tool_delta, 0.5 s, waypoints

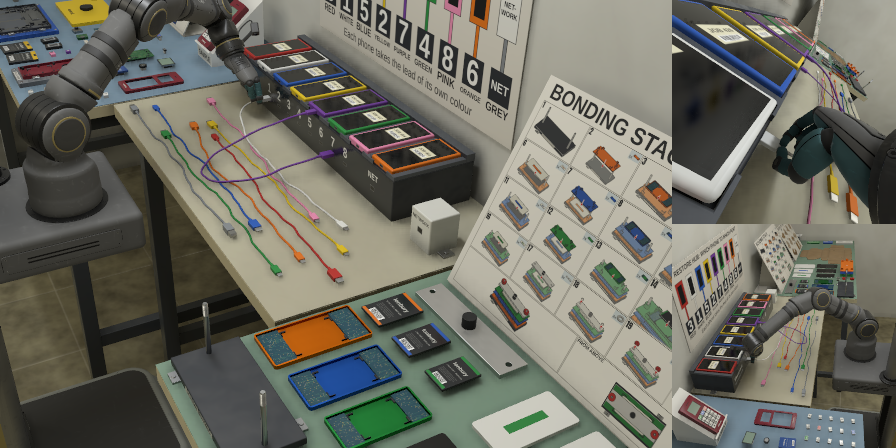R -163 772 1718, 22 97 10, 39 1 -92, 0, tips 13 33 91, 16 45 92, 6 38 53. Base. Camera 802, 1 54 84, 100 -2 0

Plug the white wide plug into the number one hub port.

R513496502512500501501t505520485i504480484m500500500 B500500500
